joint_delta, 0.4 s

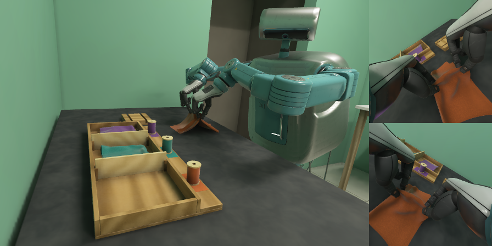R joints 90 50 -68 136 53 -85 86, 496 -124 866, 1 26 -96, 100 0 1, 0, tips 16 30 124, 18 45 123, 7 44 66. L joints 101 18 -82 119 50 -89 99, 499 -38 866, -2 -26 -97, -100 7 0, 1, tips 15 -28 124, 18 -44 123, 7 -44 66. Torso joints 142. Base. Camera 906 748 1087, -39 -88 -28, -92 39 7

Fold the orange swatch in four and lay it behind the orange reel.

R546487538490569463492500t500503499i500497499m500500499 L534491543490552472484499t500497500i500501500m500500499 B500500500
